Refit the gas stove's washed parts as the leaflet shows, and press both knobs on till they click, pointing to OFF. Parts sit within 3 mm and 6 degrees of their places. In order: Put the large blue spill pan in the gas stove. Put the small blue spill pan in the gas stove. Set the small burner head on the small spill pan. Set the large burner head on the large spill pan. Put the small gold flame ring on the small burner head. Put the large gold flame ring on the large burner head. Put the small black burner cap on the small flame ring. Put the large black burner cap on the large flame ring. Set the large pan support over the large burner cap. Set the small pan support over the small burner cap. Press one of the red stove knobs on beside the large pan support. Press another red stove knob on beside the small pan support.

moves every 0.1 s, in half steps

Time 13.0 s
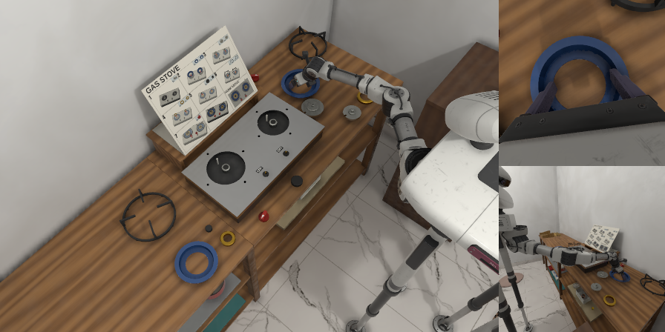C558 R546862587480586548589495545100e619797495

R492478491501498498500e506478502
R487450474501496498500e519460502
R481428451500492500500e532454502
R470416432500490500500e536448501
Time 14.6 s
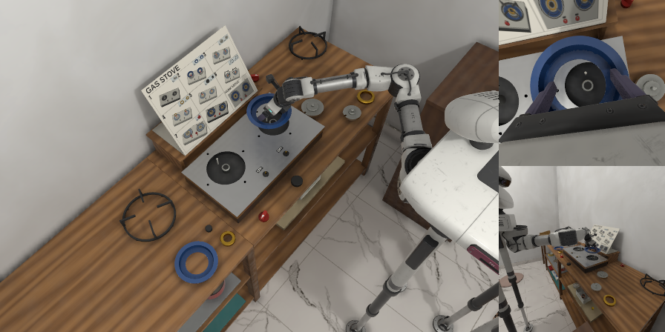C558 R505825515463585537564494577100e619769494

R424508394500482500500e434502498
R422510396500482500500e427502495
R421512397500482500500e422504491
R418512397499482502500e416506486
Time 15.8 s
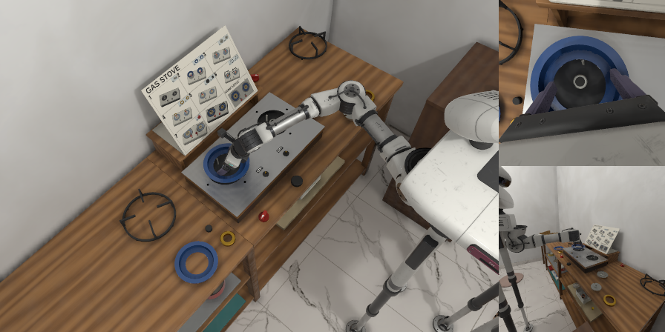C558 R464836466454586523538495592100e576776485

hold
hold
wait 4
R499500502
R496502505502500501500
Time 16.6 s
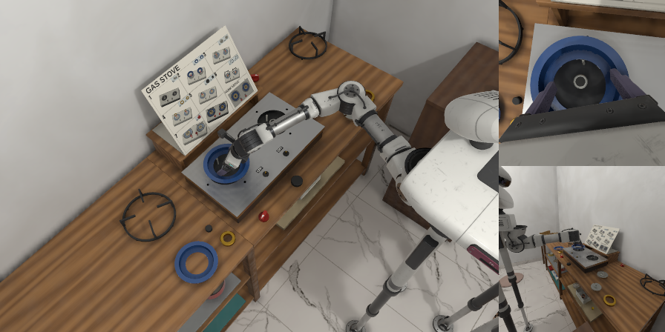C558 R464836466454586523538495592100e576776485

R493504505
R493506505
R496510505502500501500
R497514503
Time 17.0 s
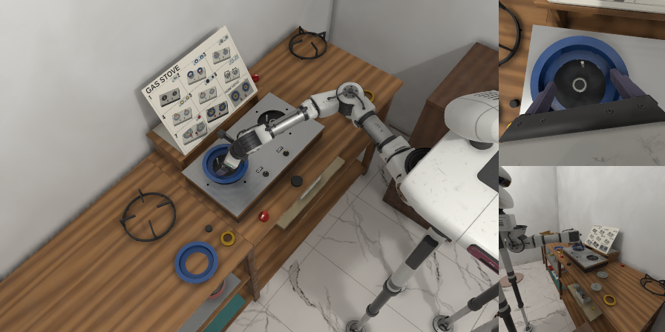C558 R463838468453585524538494592100e575777485

R499518502
R499522502
R500524500
R498522499e500506500
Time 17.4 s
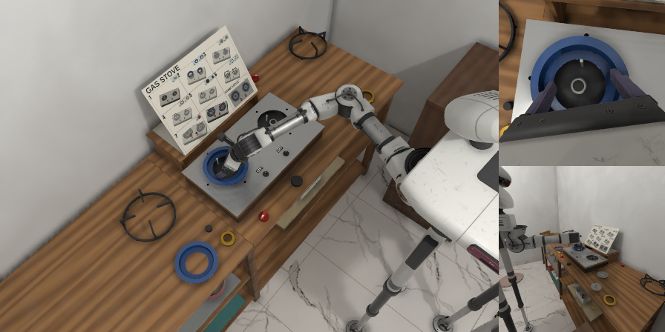C558 R463843468453585524538494592100e574780485

R500518497e500504500
R500514500e500504500
R500510500
R500506500
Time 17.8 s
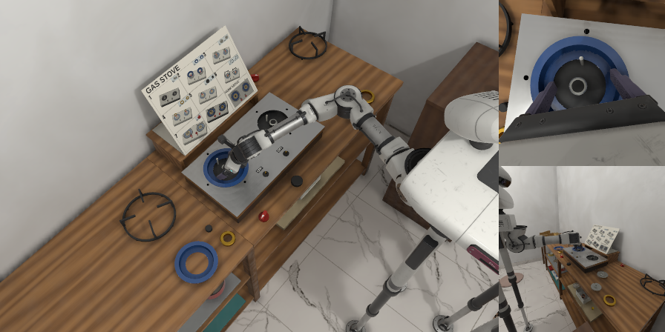C558 R463845468453585524538494592100e574781485

hold
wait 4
R500500500500500500490
R500500500500500500490
R500500500502500501490
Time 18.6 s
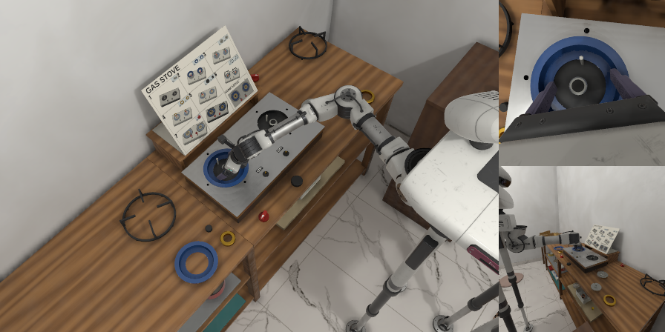C558 R463846468453585524538495592098e574781485

R500500500502500501490
R500500500500500500491
hold
hold
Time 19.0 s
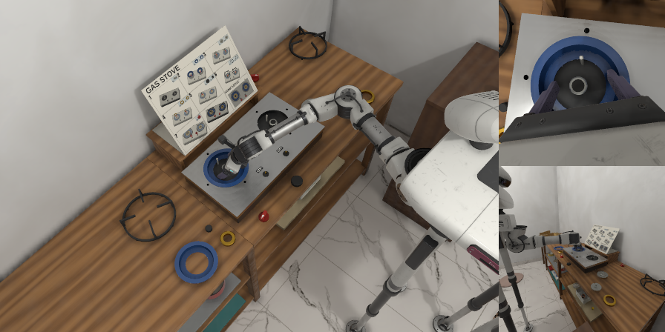C558 R463846468453585524538495592088e574781485

hold
hold
hold
R499492502
R499480502
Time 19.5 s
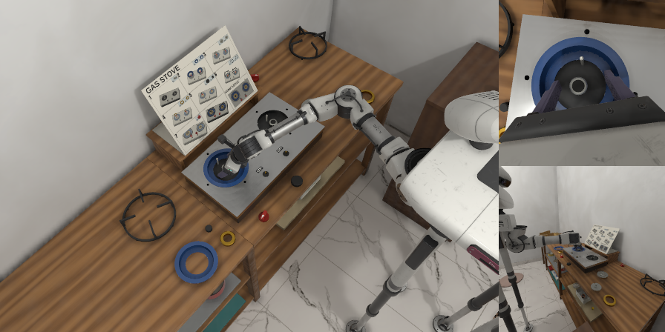C558 R463844468453585524538495592081e574781485

R498464490500498500500
R494448472500496500500
R486448442500490500500
R474462409498484499500e462478474
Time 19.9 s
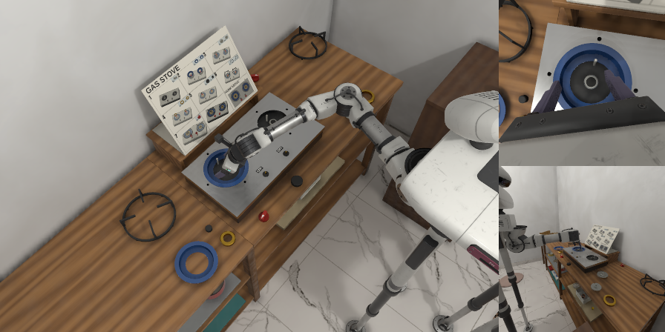C558 R461835459451585521533495594081e572777484

R468480387497480500500e448486466
R468488378497480500500e448492463
R469496377497480500500
R468500378498480499500
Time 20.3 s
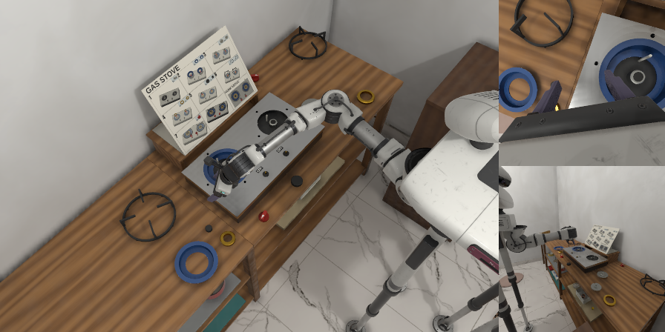C558 R453832432449585512518497598081e561775475

R466508380498480499500
R469514379497478500500e445514447
R471524381497478500500e447518444
R469532382497480500500e447524439
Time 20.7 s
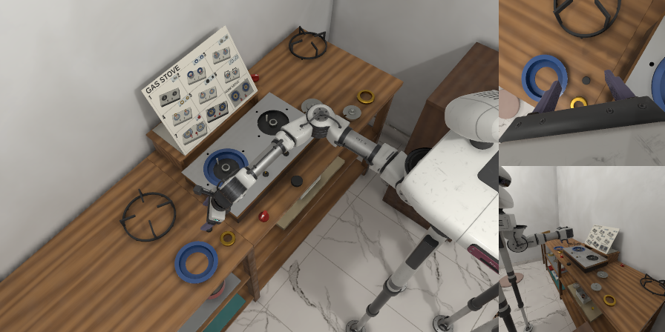C558 R446836407448586503503498600081e548778464

R468540387497482500500e447526431
R472546392499482502500
R477544404499484502500
R482538424498486499500
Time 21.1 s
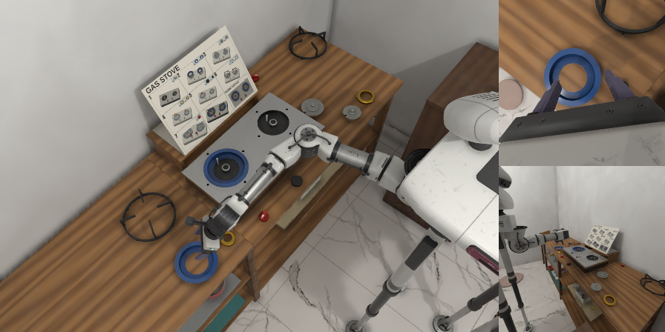C558 R441846384449586496490499600081e538785449

R488534449498490499500
R493526471
R497516487499498502500
R499506494
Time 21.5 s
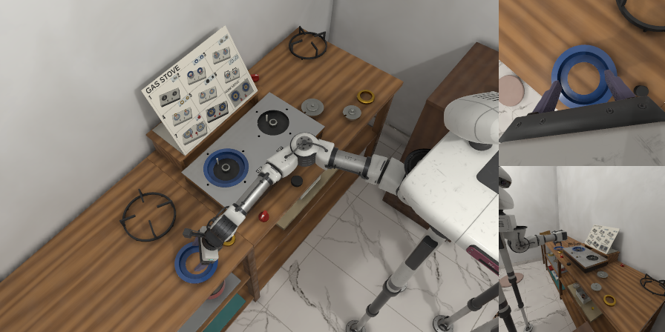C558 R439850379449586493487500599081e535789444

hold
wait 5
R496508499
R491518498
R487530497e494512485
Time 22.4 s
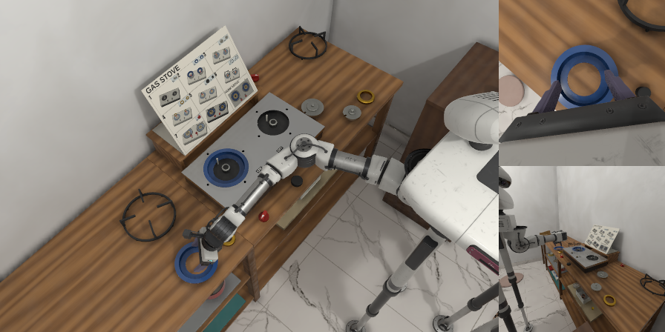C558 R438852378449586493487500599081e535790443

R487536497e491512480
R490536497
R494534498
R497524500
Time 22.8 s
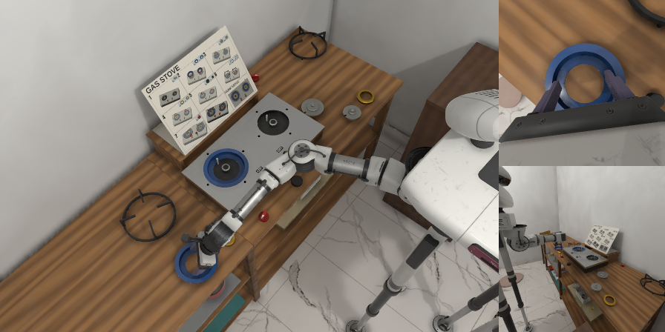C558 R436859378449586493487500599081e534793440

R498516499
R500508500
hold
R500500500
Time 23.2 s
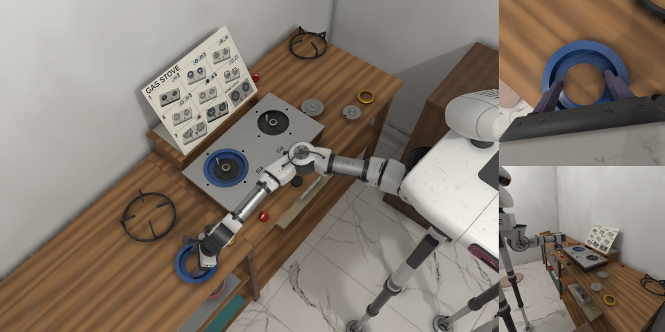C558 R436862378449586493487500599081e534795439

hold
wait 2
R500502500501500498523
hold
R500502500500500500500
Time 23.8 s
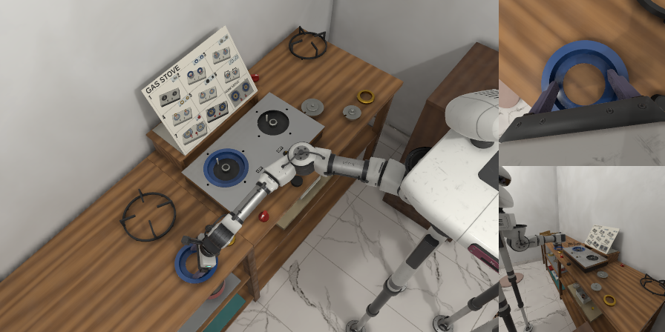C558 R436862378449586493487500599091e534795439

hold
hold
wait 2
R500498500
R500486500
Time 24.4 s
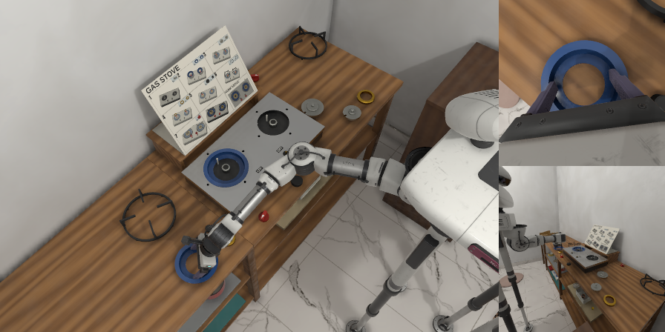C558 R436862378449586493487500599097e534795439

R502470504
R513452526500504500500
R525440551500510500500
R534432572500514500500e531452569
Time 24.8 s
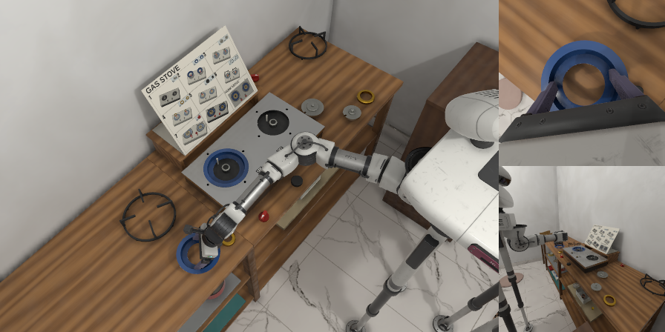C558 R440851385449586496491500600097e536790445

R541428582500516500500e542450575
R545428591500516500500e549450576
R547430595500516500500
R553444600500518500500
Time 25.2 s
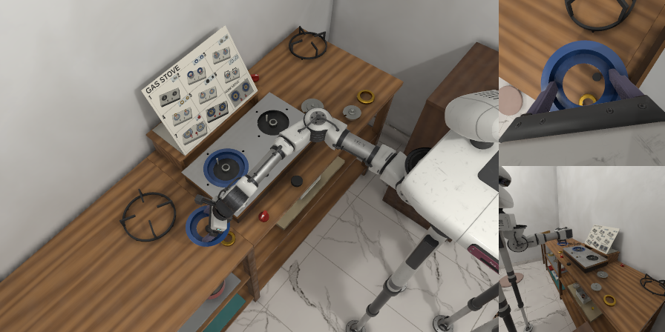C558 R450836405448585502503500600097e546780461

R553454605500520500500
R555470609501520498500e571470565
R557478611501520498500e573476562
R557486611498520499500e580482560
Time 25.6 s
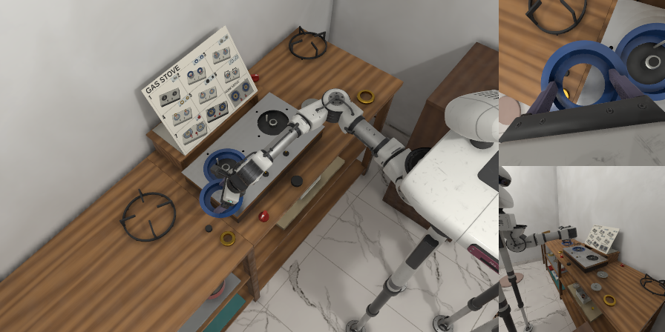C558 R462830428449585510518500598097e561774476

R557488611500520500500
R558490612501520498500
R558488612500520500500
R558490612500520500500e587490539
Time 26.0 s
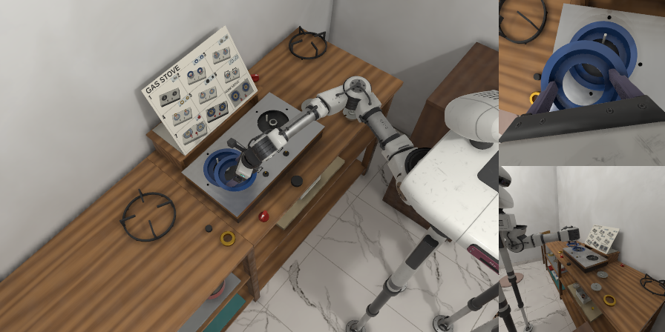C558 R473828449451585516530500595097e579772486

R557492611500520500500e583486531
R558496609501520498500
R560498610501520498500
R560498610500520500500
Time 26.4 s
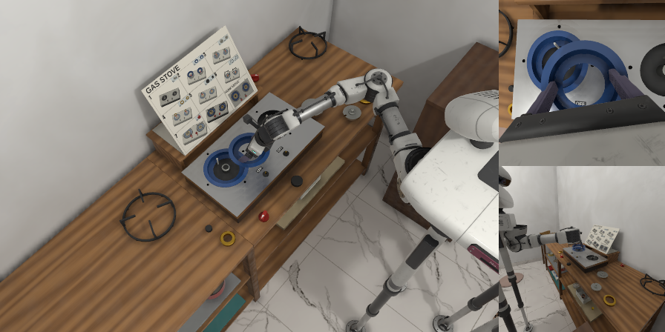C558 R487827476454585524546499589097e597771492

R557500611500520500500e574500514
R557502611500520500500e568498509
R558504609500520500500e565500506
R558508606500520500500e559506504
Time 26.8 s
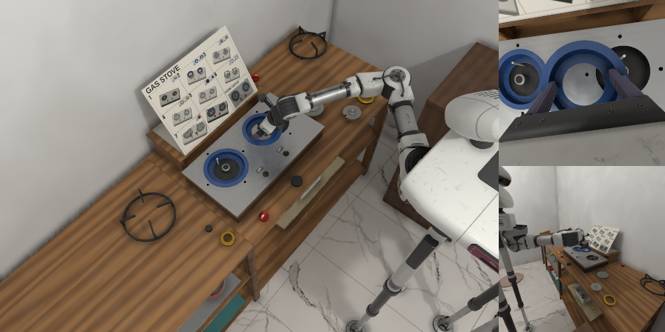C558 R498828497457585530557500582097e613771495

R554510601500520500500e550508502
R544514585500516500500e540512502
R535516565500512500500e527512501
R521520538e514512501
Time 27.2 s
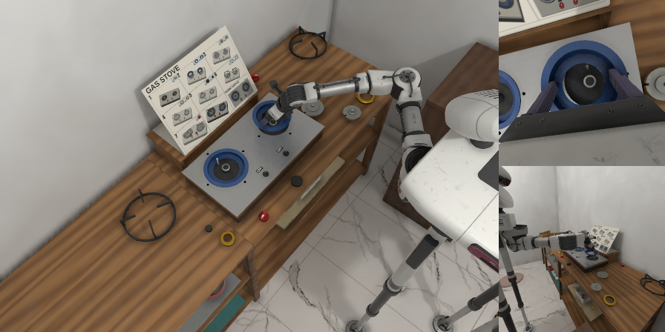C558 R508831516461586534567500575097e622774495

R509518518e504510501
R503512505501502498500e500504500
hold
hold
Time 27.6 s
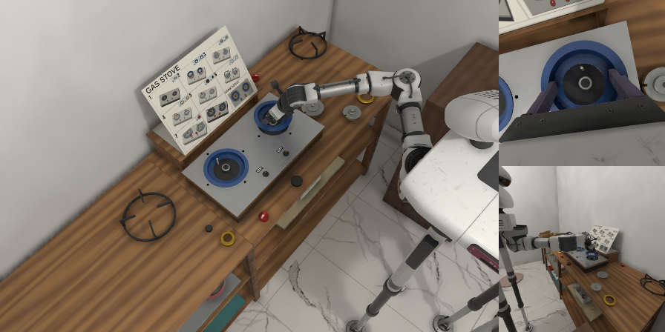C558 R510833518462586535568499574097e622775495

hold
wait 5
R499502502
R500506503500500503500
R500510503
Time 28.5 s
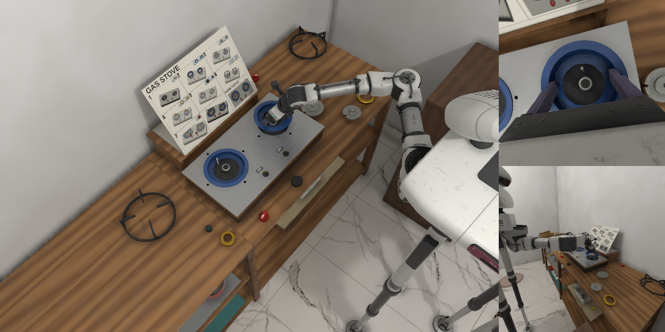C558 R510834518462585535568500574097e622776495

R502516504502500501500
R499524502
R500530500
R500530500
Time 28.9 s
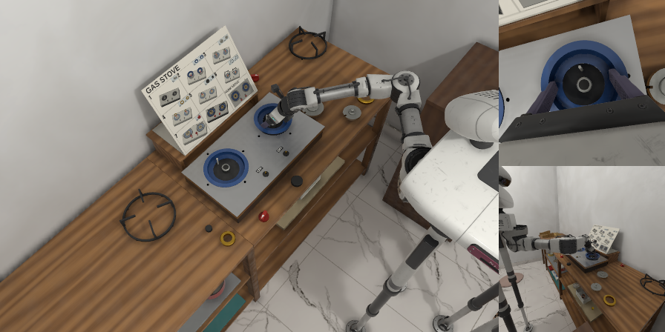C558 R510840519461585536568500574097e622778496

R500528500
R500524500
R500520500
R500514500
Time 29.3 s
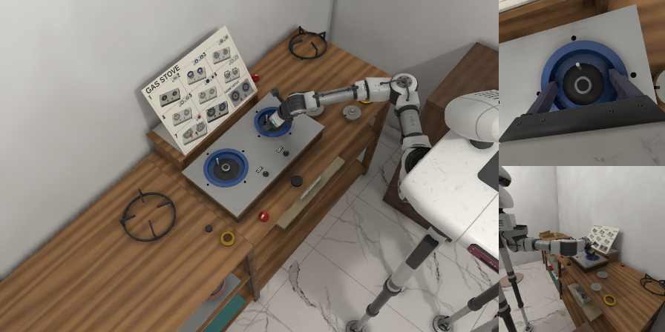C558 R510845519461585536568500574097e622782496

R500508500
hold
hold
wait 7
R500500500502500501485
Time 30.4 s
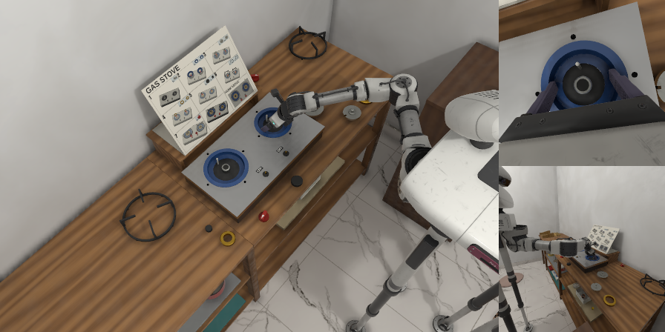C558 R510845519462585536568499574097e622782496

hold
hold
R500502500
hold
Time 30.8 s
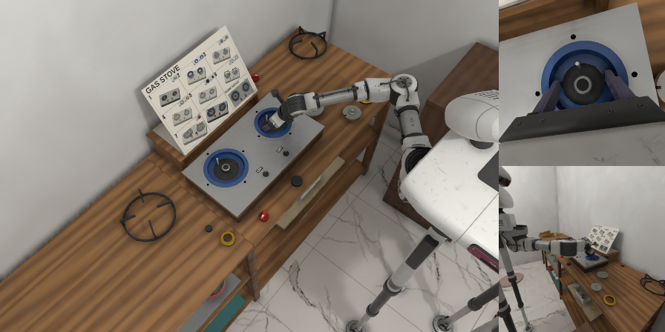C558 R510846519461585536568499574082e622782496

hold
hold
R500492500
R500480500e498482499
R513462503
